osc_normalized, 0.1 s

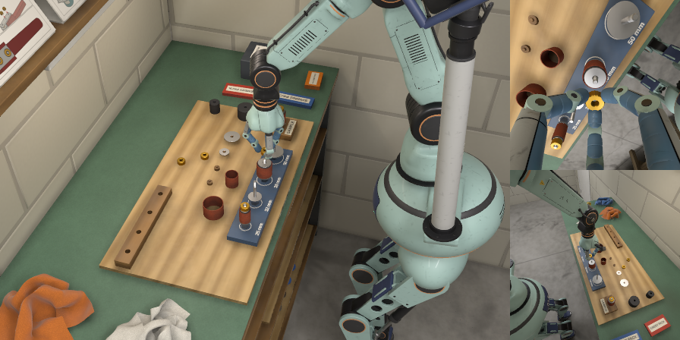R 372 86 151, -1 -2 -100, -100 3 1, 18, tips 0 -17 146, 15 9 146, -15 9 145. Base. Camera 49 1290 1268, 20 -69 -69, -96 -28 0

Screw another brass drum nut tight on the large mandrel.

[-0.001, 0.006, 0.001, 0.003, -0.003, 0.009, 0.95, 0.000, 0.000, 0.000, 0.000, 0.000, 0.000, 0.000, 0.000, 0.000, 0.000, 0.000, 0.000]
